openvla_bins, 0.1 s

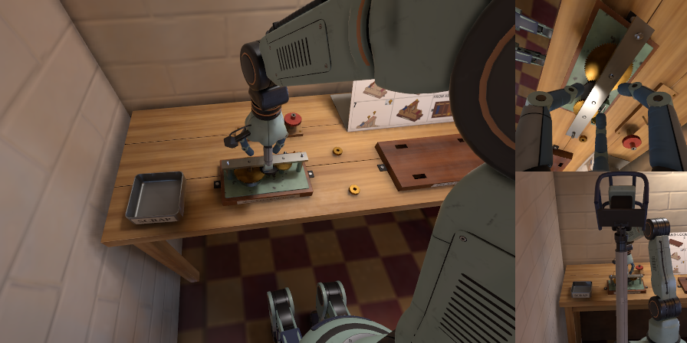R 17 -40 591, 0 55 83, -12 -83 55, 57, tips 0 -37 147, 32 18 147, -32 18 147. Base. Camera 575, 0 -56 -83

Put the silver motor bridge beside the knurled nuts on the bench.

128 129 130 128 128 127 103 128 128 128 128 128 128 128 128 128 128 128 128
